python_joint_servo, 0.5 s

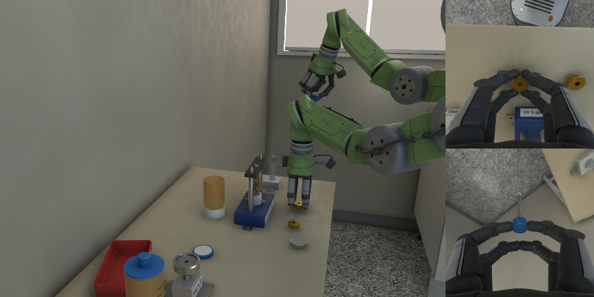R joints 25 -8 78 55 130 134 40, 536 -414 250, 31 -15 -94, 43 90 0, 17, tips 18 -16 131, 18 17 131, -18 5 130, -18 -6 130. L joints -36 -1 48 50 42 -121 -1, 447 -68 21, -1 0 -100, -22 98 0, 1, tips 19 9 145, 18 -8 145, -18 -8 146, -18 9 145. Torso joints 820. Base. Camera 119 940 519, 47 -83 -31, -87 -49 0
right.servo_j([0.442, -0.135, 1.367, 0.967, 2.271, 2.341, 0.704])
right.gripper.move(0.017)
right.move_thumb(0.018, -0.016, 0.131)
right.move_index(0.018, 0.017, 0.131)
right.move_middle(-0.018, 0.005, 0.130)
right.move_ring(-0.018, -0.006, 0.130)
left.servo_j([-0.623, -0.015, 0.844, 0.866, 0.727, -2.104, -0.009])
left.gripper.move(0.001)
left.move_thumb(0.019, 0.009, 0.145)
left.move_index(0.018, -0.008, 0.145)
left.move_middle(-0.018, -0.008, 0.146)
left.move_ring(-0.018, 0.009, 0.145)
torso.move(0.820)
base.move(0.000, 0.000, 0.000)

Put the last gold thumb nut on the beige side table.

right.gripper.move(0.003)
right.move_thumb(0.019, -0.002, 0.122)
right.move_index(0.020, -0.006, 0.115)
right.move_middle(-0.018, -0.015, 0.115)
right.move_ring(-0.018, 0.014, 0.115)
left.servo_j([-0.623, -0.014, 0.832, 0.866, 0.715, -2.083, -0.017])
left.gripper.move(0.022)
left.move_thumb(0.019, 0.020, 0.147)
left.move_index(0.018, -0.018, 0.146)
left.move_middle(-0.018, -0.019, 0.147)
left.move_ring(-0.018, 0.019, 0.147)
